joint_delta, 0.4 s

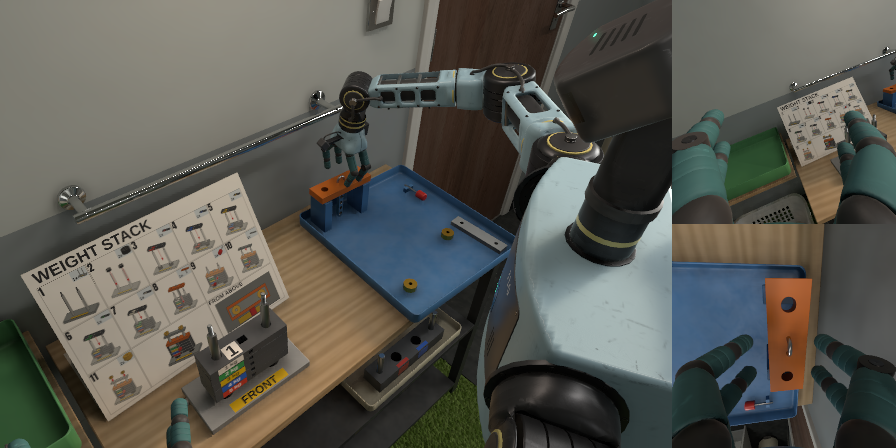R joints 85 75 -96 80 -94 72 -144, 496 -510 159, 12 -6 -99, 86 -49 14, 58, tips 18 -37 131, 19 37 131, -19 37 131, -19 -37 131. L joints 4 20 45 129 -89 83 -142, 443 321 417, 77 -63 -7, -62 -72 -32, 112, tips 19 66 131, 19 -66 131, -19 -66 131, -19 66 131. Torso joints 680. Base. Camera 190 451 871, 24 -71 -66, -94 -34 3

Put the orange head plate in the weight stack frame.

R483485493473504476495501t500500500i500500500m500500500r500500500 L501501499499499500500500 B500500500
